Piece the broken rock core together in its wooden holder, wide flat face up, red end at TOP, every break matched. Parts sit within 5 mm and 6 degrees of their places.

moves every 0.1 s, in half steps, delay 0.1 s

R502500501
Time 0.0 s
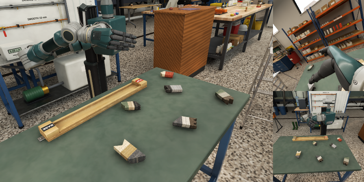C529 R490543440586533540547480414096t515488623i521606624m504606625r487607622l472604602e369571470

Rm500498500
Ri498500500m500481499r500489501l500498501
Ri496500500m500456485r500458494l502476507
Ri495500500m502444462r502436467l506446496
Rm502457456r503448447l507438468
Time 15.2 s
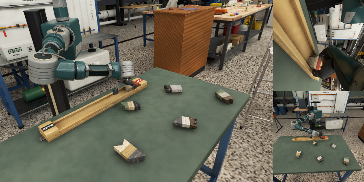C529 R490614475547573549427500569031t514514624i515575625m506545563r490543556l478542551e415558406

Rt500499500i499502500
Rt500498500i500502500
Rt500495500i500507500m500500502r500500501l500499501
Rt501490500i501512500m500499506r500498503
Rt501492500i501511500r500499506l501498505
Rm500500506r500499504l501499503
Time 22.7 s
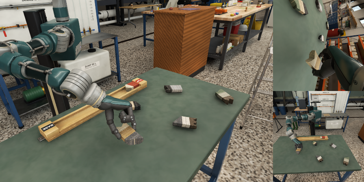C529 R489601370531584456581501559029t515516624i515576625m506544566r490541558l478541553e382546406

R490496579501532498500e486454512
R492500578502530500500m500501498r500501499l500500499e491478506
R491500580502534500500e492508500
R490498585500538500500
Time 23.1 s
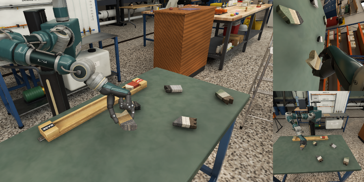C529 R487600386520584450592501538029t515516624i515576625m506544563r490541557l478542552e377537408

R490496587500538498500r499501499
R491496589500538498500
R491496589500540500500
R490498587500540500500
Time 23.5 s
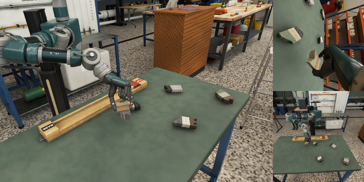C529 R485600404507584446599500513029t515516624i515576625m506545562r490542556l478542551e379541407

R490498587500540500500
R490498587500538500500
R491498589500538500500
R490500585500538502500
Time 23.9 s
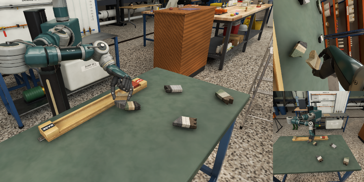C529 R482600421492584446599499485029t515516624i515576625m506545562r490543556l478542551e394549404

R492500568500530502500
R493500547499520502500
R494500534499516502500
R493500532500514500500e544516512
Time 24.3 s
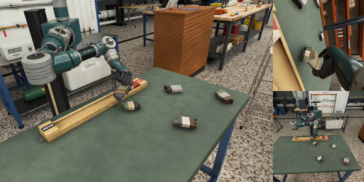C529 R480600436480584449593500463029t515516624i515576625m506545562r490543556l478542551e416561406

R496502534502514500500e544494512
R496500534500512502500e544472510
R497500532500510502500e542456510
R494500526500510500500
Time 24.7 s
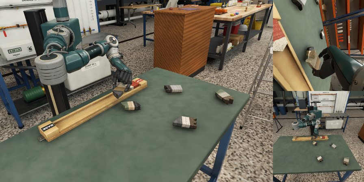C529 R479600442475584452589500454029t515516624i515576625m506545562r490543556l478542551e425556408

R494500524500512500500
R494502524500512500500
R498500525500512500500e535436518
R496502526500510500500e534442523
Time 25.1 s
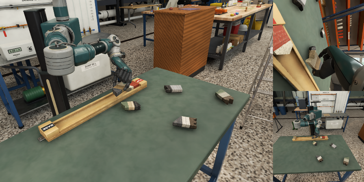C529 R479601447471584454585500447029t515516624i515576625m506545562r490543556l478542551e433548412

R494500528498512500500e537454524
R492504543500518500500e555460538
R492506551500524500500e565458548
R493506547500520500500e554468543
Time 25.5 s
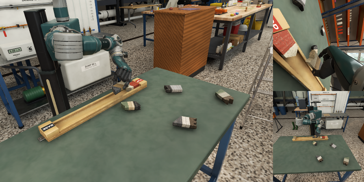C529 R477602454466584457578500438029t515516624i515576625m506545562r490543556l478542551e444538419

R496504534500514500500e534480529
R496502517e516488517
Re504488507
hold
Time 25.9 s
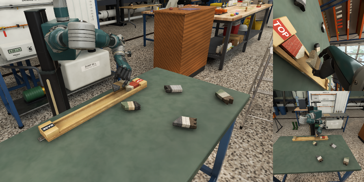C529 R477604460463584460573500431029t515516624i515576625m506545562r490543556l478542551e449535424

Re499490504
hold
hold
hold
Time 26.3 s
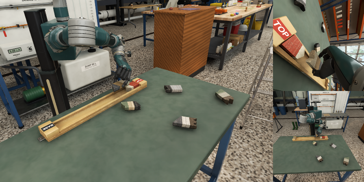C529 R477604460463584460573500432029t515516624i515576625m506545562r490543556l478542551e449533425

R499514502
R500530502
R501536504
R501532506
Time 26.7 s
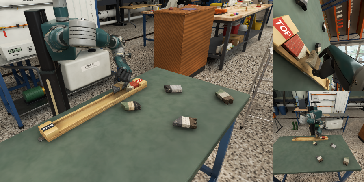C529 R477607460463584460573500432029t515516624i515576625m506545562r490543556l478542551e450535425

R502524508
R504516509
R504508509
R504504509
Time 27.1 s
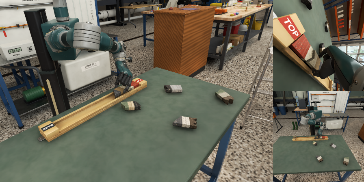C529 R478613461463584460573500432029t515516624i515576625m506545562r490543556l478542551e453537427

R501502506
R501502504e503496505
R499502502
Rt499515498i502485497
